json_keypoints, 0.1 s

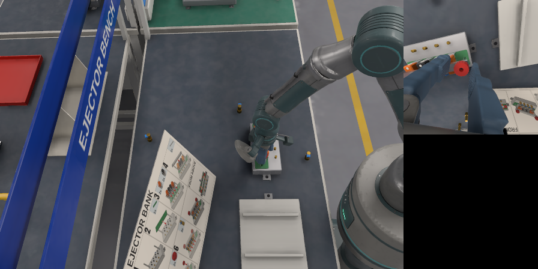R 456 -77 111, 1 0 -100, 33 94 0, 42. Base. Camera 469 581 1227, 15 -54 -83, -98 -18 -6
{"arm": {"points": [455.2, -76.6, 230.9, 445.7, -105.9, 110.8, 466.4, -47.4, 110.9]}, "base": [0.0, 0.0, 0.000]}

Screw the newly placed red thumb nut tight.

{"arm": {"points": [445.8, -76.8, 230.8, 451.7, -107.0, 110.8, 441.4, -45.8, 110.9]}, "base": [0.0, 0.1, 0.000]}
